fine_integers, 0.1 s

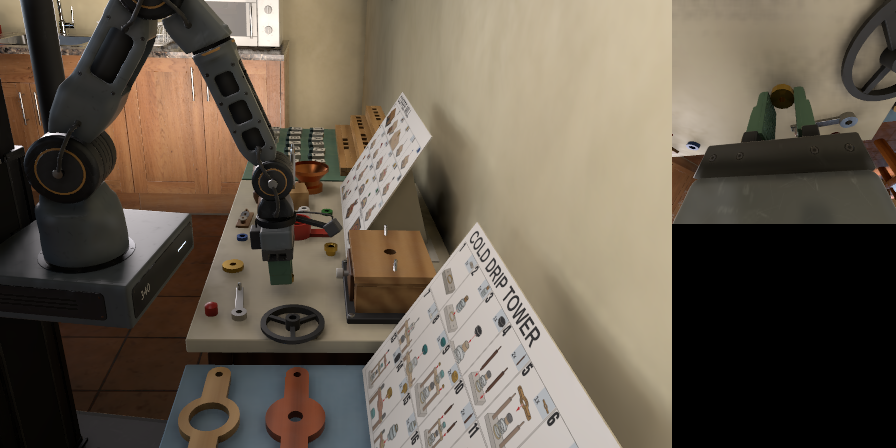R 392 59 35, 7 0 -100, 14 -99 0, 25. Base. Camera 574 -840 547, -9 91 -41, 99 11 3
39171,5877,3501,31316,2247,1079,2539,0,0,0

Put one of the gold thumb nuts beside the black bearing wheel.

39170,5883,3094,31317,2249,1078,0,8,0,2
